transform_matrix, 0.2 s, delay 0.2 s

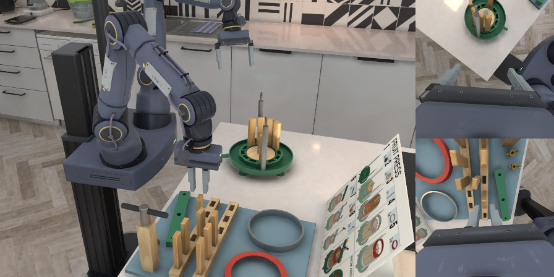R 411 -436 161, 0 0 -100, -100 3 0, 22. L 392 185 275, 19 -36 -91, -88 -48 0, 110. Base. Camera 643 -1271 789, -21 85 -49, 97 24 -1
right matrix: -0.033 -0.999 0.001 0.411 -0.999 0.033 0.003 -0.436 -0.003 -0.001 -1.000 0.161; gripper: 0.022
left matrix: 0.440 -0.878 0.189 0.392 -0.802 -0.479 -0.356 0.185 0.404 0.005 -0.915 0.275; gripper: 0.110
base: 0.000 0.000 0.000

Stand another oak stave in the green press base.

right matrix: -0.025 -1.000 -0.001 0.411 -1.000 0.025 0.004 -0.435 -0.004 0.001 -1.000 0.134
left matrix: 0.440 -0.878 0.189 0.392 -0.802 -0.479 -0.356 0.185 0.403 0.005 -0.915 0.275
